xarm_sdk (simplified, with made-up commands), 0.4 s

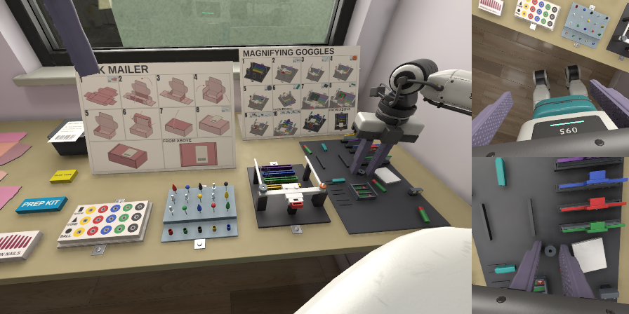R 298 -573 14, 0 0 -100, -67 -74 0, 30. L 304 27 386, 0 0 -100, 0 -100 0, 128. Base. Head -33 40. Camera 141 -47 416, 64 -42 -64, -55 -84 0
right.set_servo_cartesian([298.3, -573.0, 13.7, -179.9, 0.1, -42.4])
right.set_gripper_position(200)
left.set_servo_cartesian([303.8, 27.1, 385.9, 179.9, 0.0, 0.0])
left.set_gripper_position(850)
base.move(0.0, 0.0, 0.0)
head.move(-33.2, 40.1)

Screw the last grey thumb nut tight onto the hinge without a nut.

right.set_servo_cartesian([298.3, -573.1, 21.8, -179.9, 0.1, -42.4])
right.set_gripper_position(0)
base.move(-0.2, 0.0, 0.0)
head.move(-33.2, 40.0)
